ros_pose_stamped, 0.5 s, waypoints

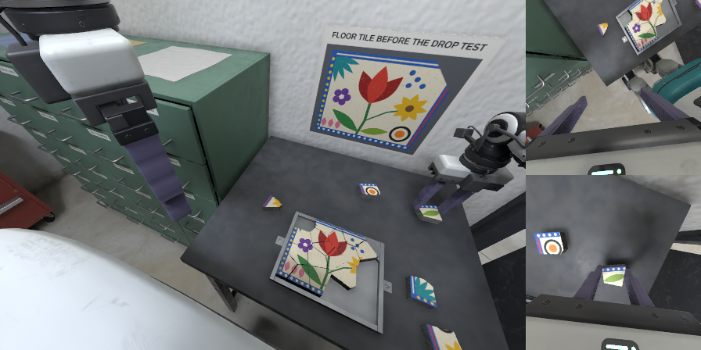R 628 -273 40, 0 0 -100, 15 -99 0, 53. L 251 240 308, 0 0 -100, -44 -90 0, 128. Base. Camera 144 33 500, 63 29 -72, 41 -91 0
right_pose: {position: {x: 0.6282, y: -0.2731, z: 0.0404}, orientation: {x: 0.997, y: 0.076, z: 0.001, w: 0.001}}
right_gripper: {position: 0.0527}
left_pose: {position: {x: 0.2506, y: 0.2397, z: 0.3078}, orientation: {x: -0.974, y: 0.227, z: 0.001, w: 0.000}}
left_gripper: {position: 0.1280}
base: {forward: 0.0000, left: 0.0000, turn_left: 0.000}

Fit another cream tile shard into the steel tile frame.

right_pose: {position: {x: 0.5636, y: -0.2338, z: 0.0710}, orientation: {x: 0.935, y: 0.353, z: -0.001, w: -0.001}}
right_gripper: {position: 0.0430}
left_pose: {position: {x: 0.2503, y: 0.2398, z: 0.3079}, orientation: {x: -0.974, y: 0.227, z: 0.001, w: 0.000}}
base: {forward: -0.0001, left: 0.0001, turn_left: 0.000}
